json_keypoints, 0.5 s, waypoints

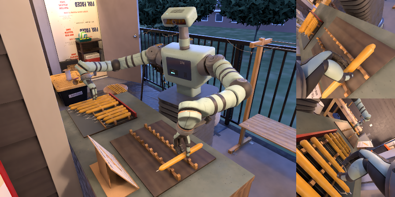R 551 -320 954, 9 5 -99, 15 99 7, 25, tips 13 21 105, 17 58 105, 3 58 105. L 567 375 926, 10 37 -92, 16 91 39, 15, tips 13 -25 104, 19 -52 105, 3 -53 105. Base. Camera 1080 711 1468, -63 -64 -44, -70 71 -4
{"right": {"points": [540.7, -326.9, 1073.0, 547.7, -342.4, 952.2, 554.5, -298.5, 955.1], "thumb": [12.7, 20.5, 104.5], "index": [17.5, 57.7, 105.4], "middle": [3.4, 57.7, 105.4]}, "left": {"points": [555.5, 330.0, 1036.4, 569.8, 390.8, 932.5, 564.1, 359.2, 919.1], "thumb": [13.1, -24.9, 104.1], "index": [18.6, -51.9, 104.9], "middle": [3.4, -52.6, 104.9]}, "base": [0.0, 0.0, 0.000]}

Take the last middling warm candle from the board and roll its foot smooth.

{"right": {"points": [499.7, -155.2, 1097.1, 523.4, -193.5, 983.6, 528.3, -149.6, 978.5], "thumb": [12.5, 20.5, 104.5], "index": [17.4, 57.6, 105.4], "middle": [3.5, 57.0, 105.5]}, "left": {"points": [489.7, 177.6, 1055.4, 519.0, 203.6, 941.5, 517.7, 183.6, 938.4], "thumb": [14.9, -43.5, 97.4], "index": [17.1, -39.8, 100.2], "middle": [3.9, -46.4, 102.2]}, "base": [0.0, 0.1, 0.000]}
